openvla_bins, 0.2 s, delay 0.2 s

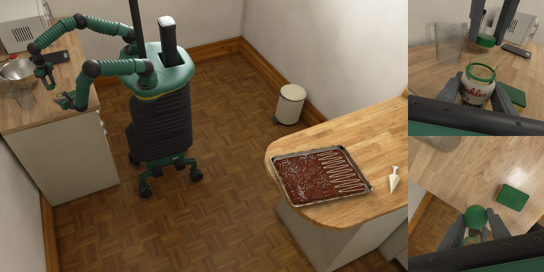R -953 -311 1929, 0 68 73, 31 -70 65, 42. L -905 -235 1953, -75 -24 62, 63 -57 53, 51. Base. Camera 1383, 0 -68 -73

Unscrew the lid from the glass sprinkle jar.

127 145 146 129 148 149 68 141 130 116 128 128 128 85 128 128 128
